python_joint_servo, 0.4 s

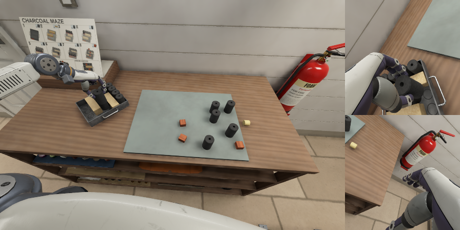R joints -28 60 64 120 77 -93 3, 360 -516 262, 0 0 -100, 100 0 0, 96, tips 15 -12 123, 21 106 124, 4 106 125, -13 107 122, -28 104 102. L joints 50 84 -54 95 98 -50 -20, 523 463 152, 0 0 -100, -90 44 0, 34, tips 15 -21 124, 24 -70 125, 6 -69 125, -10 -42 56, -22 -41 51. Torso joints 666. Base. Head 12 52. Camera 124 15 601, 60 13 -79, 21 -98 0
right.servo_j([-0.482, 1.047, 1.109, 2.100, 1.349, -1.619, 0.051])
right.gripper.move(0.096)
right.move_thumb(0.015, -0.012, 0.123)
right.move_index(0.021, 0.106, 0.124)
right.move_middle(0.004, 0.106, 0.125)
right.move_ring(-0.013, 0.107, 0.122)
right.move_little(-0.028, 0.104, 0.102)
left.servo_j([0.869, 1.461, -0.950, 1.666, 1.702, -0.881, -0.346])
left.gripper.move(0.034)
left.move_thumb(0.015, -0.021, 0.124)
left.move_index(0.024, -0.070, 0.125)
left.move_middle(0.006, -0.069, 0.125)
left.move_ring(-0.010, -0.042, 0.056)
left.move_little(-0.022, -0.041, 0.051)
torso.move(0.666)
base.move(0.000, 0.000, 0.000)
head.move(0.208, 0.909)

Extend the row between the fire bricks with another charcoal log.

left.servo_j([0.839, 1.451, -0.966, 1.655, 1.698, -0.838, -0.360])
left.gripper.move(0.019)
left.move_thumb(0.017, -0.040, 0.119)
left.move_index(0.022, -0.059, 0.122)
left.move_middle(0.006, -0.059, 0.122)
left.move_little(-0.021, -0.041, 0.051)
